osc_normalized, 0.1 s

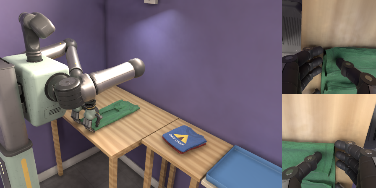R 319 -62 20, 13 2 -99, -99 -4 -13, 26, tips 0 -23 145, 23 20 146, 0 21 146, -23 21 147. L 320 58 20, 13 -2 -99, 99 1 13, 26, tips 0 23 145, 23 -20 146, 0 -21 146, -23 -21 147. Base. Camera -371 -962 788, 71 56 -43, 64 -76 6

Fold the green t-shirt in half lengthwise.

[0.007, 0.001, -0.002, 0.000, 0.000, 0.000, 0.78, 0.000, 0.031, -0.013, 0.000, -0.019, -0.008, 0.000, -0.019, -0.008, 0.000, -0.020, -0.005, 0.005, 0.001, 0.001, 0.000, 0.000, 0.000, 0.77, 0.000, -0.034, -0.013, 0.000, 0.019, -0.006, 0.000, 0.019, -0.009, 0.000, 0.017, -0.006, 0.000, 0.000, 0.000]
